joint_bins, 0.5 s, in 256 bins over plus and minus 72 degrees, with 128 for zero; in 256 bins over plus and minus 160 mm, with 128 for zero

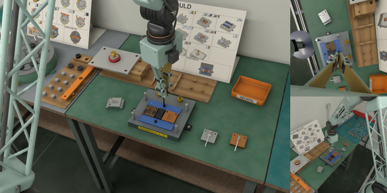R joints 12 27 122 0 32 98, 636 -123 907, 0 0 -100, 94 -34 0, 3. Torso joints 34. Base. Camera -55 -457 1672, 60 36 -72, 44 -90 -9

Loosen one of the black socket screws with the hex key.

128 128 127 127 128 52 0 128 128 128 128
